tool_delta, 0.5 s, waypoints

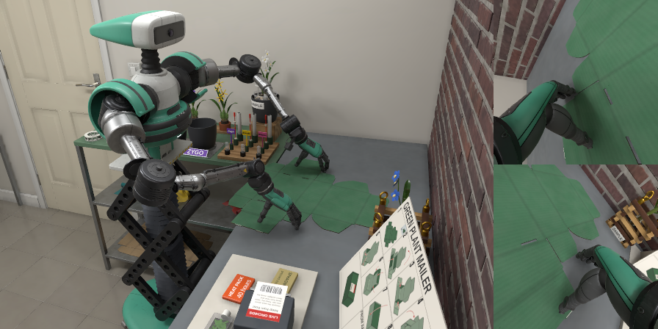R 76 779 1119, -12 99 0, 99 12 -3, 96, tips 15 -13 123, 21 104 125, 4 106 125, -13 107 122, -28 101 104. L 238 781 1504, -3 95 31, -95 -12 27, 96, tips 15 12 123, 21 -104 125, 4 -106 125, -13 -107 122, -27 -101 104. Base. Camera 1650, -2 45 89, 100 4 0

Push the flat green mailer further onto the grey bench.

R514481489502500505500t500500500i500501500m499499501r500500500l500503498 L494497482506502513499t500500500i505499500m500500500r500500500l499497498 B500500500
